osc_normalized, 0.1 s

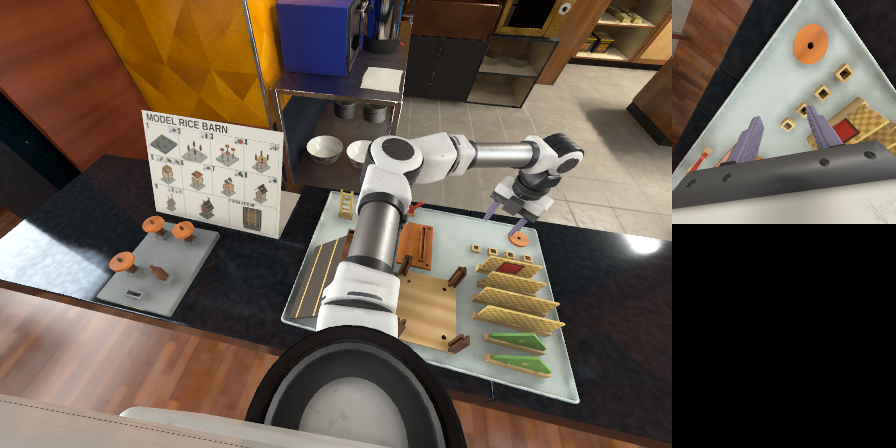R 735 -366 91, 0 0 -100, -66 -75 0, 59. Base. Head 8 52. Camera 244 11 644, 61 9 -79, 14 -99 0

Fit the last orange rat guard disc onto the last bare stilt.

[0.021, -0.133, -0.031, -0.005, -0.001, -0.024, -0.06, 0.000, 0.000, 0.000, 0.000, 0.000]
